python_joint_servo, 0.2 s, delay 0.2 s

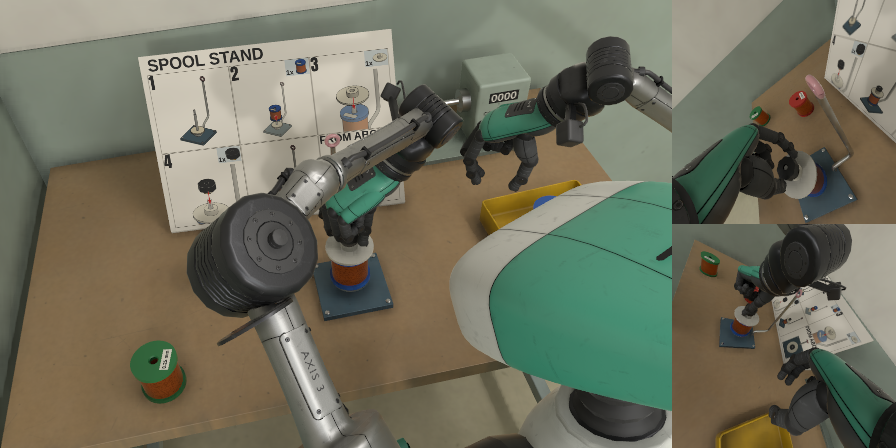R joints 96 56 -44 118 88 -90 18, 500 -148 178, 0 0 -100, 76 65 0, 37, tips 15 21 124, 24 73 125, 6 73 126, -10 40 66, -22 39 60. L joints 147 11 -115 87 106 -109 143, 538 71 131, 1 1 -100, -17 -99 -1, 7, tips -3 -32 124, 33 -63 126, 6 -44 69, -10 -41 62, -22 -40 56. Torso joints 106. Base. Camera -39 310 795, 65 -25 -72, -40 -91 -5
right.servo_j([1.670, 0.974, -0.761, 2.065, 1.529, -1.568, 0.322])
right.gripper.move(0.037)
right.move_thumb(0.015, 0.021, 0.124)
right.move_index(0.024, 0.073, 0.125)
right.move_middle(0.006, 0.073, 0.126)
right.move_ring(-0.010, 0.040, 0.066)
right.move_little(-0.022, 0.039, 0.060)
left.servo_j([2.558, 0.188, -2.009, 1.518, 1.854, -1.902, 2.491])
left.gripper.move(0.007)
left.move_thumb(-0.003, -0.032, 0.124)
left.move_index(0.033, -0.063, 0.126)
left.move_middle(0.006, -0.044, 0.069)
left.move_ring(-0.010, -0.041, 0.062)
left.move_little(-0.022, -0.040, 0.056)
torso.move(0.106)
base.move(0.000, 0.000, 0.000)

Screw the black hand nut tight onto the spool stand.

right.move_index(0.024, 0.074, 0.125)
right.move_middle(0.006, 0.073, 0.125)
right.move_little(-0.021, 0.039, 0.060)
left.gripper.move(0.020)
left.move_thumb(0.018, -0.023, 0.124)
left.move_index(0.015, -0.070, 0.126)
left.move_little(-0.021, -0.040, 0.055)
